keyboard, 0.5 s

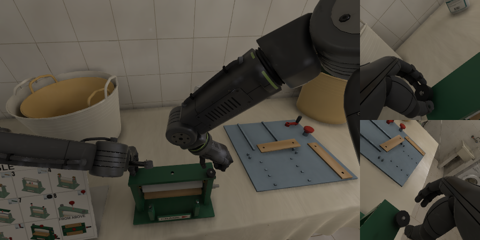R 100 410 288, 0 100 0, 100 0 10, 41, tips 13 13 104, 20 66 105, 5 66 105, -8 34 56, -18 33 50. L -152 455 308, 0 100 0, 15 0 -99, 27, tips 13 -20 105, 20 -59 105, 5 -59 106, -8 -34 56, -18 -33 50. Base. Camera 662, 0 63 77, 100 0 0

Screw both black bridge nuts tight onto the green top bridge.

L> e4 x19 thumb 2 -20 -7 index -1 9 -3 middle -1 10 -4 ring 0 0 -3 little 0 0 -2
